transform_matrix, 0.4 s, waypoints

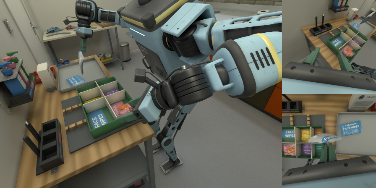R 408 -217 1074, 32 8 -94, 27 -96 1, 2. L 359 364 1045, 55 -61 -57, -73 -68 2, 60. Base. Camera 440 701 1352, -29 -75 -59, -90 42 -9
right matrix: 0.907 0.270 0.322 0.408 0.258 -0.963 0.082 -0.217 0.332 0.008 -0.943 1.074; gripper: 0.002
left matrix: 0.403 -0.729 0.553 0.359 -0.404 -0.684 -0.607 0.364 0.821 0.021 -0.570 1.045; gripper: 0.060
base: 0.000 0.000 0.000

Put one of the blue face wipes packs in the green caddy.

right matrix: 0.740 0.646 0.187 0.378 0.630 -0.763 0.144 -0.126 0.236 0.011 -0.972 1.073; gripper: 0.005
left matrix: 0.402 -0.729 0.554 0.359 -0.404 -0.684 -0.608 0.364 0.822 0.021 -0.569 1.046
